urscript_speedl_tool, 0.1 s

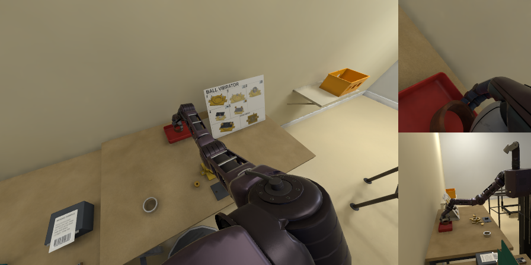R -126 580 561, 0 100 0, -62 0 78, 54, tips 13 6 104, 20 72 105, 5 72 106, -8 36 48, -18 35 43. Base. Head -34 49. Camera 651, 0 75 66, 100 0 0

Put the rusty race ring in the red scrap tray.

speedl(in_tool([0.000, 0.000, 0.000, 0.00, 0.00, 0.00]), a=5)
rq_move(132)
set_thumb([0.000, 0.000, 0.000])
set_index([0.000, 0.000, 0.000])
set_middle([0.000, 0.000, 0.000])
set_ring([0.000, 0.000, 0.000])
set_little([0.000, 0.000, 0.000])
set_base([0.000, 0.000, 0.00])
set_head([0.00, 0.00])
